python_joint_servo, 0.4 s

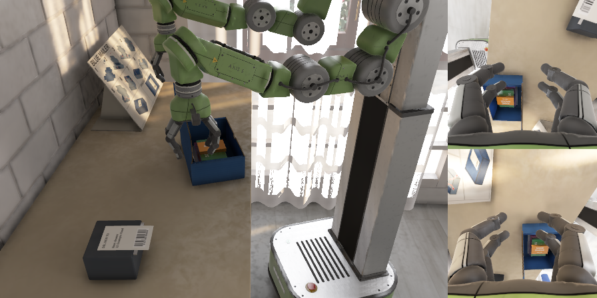R joints 5 13 83 13 125 142 -59, 579 -238 208, -2 0 -100, -100 1 2, 50, tips 18 -33 146, 18 33 146, -18 33 147, -18 -33 147. L joints 4 16 64 37 76 -165 -109, 584 228 207, -2 0 -100, 100 -2 -2, 60, tips 19 38 146, 18 -38 146, -18 -38 147, -18 38 147. Torso joints 761. Base. Camera 697 1066 754, -18 -82 -55, -97 23 -2
right.servo_j([0.080, 0.228, 1.443, 0.229, 2.174, 2.477, -1.036])
right.gripper.move(0.050)
right.move_thumb(0.018, -0.033, 0.146)
right.move_index(0.018, 0.033, 0.146)
right.move_middle(-0.018, 0.033, 0.147)
right.move_ring(-0.018, -0.033, 0.147)
left.servo_j([0.061, 0.280, 1.114, 0.654, 1.318, -2.884, -1.904])
left.gripper.move(0.060)
left.move_thumb(0.019, 0.038, 0.146)
left.move_index(0.018, -0.038, 0.146)
left.move_middle(-0.018, -0.038, 0.147)
left.move_ring(-0.018, 0.038, 0.147)
torso.move(0.761)
base.move(0.000, 0.000, 0.000)

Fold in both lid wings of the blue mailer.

right.gripper.move(0.047)
right.move_thumb(0.018, -0.030, 0.146)
right.move_index(0.018, 0.031, 0.146)
right.move_middle(-0.018, 0.030, 0.147)
right.move_ring(-0.018, -0.030, 0.147)
left.servo_j([0.059, 0.276, 1.120, 0.652, 1.318, -2.884, -1.902])
left.gripper.move(0.057)
left.move_thumb(0.019, 0.035, 0.146)
left.move_index(0.018, -0.036, 0.146)
left.move_middle(-0.018, -0.035, 0.147)
left.move_ring(-0.018, 0.035, 0.147)
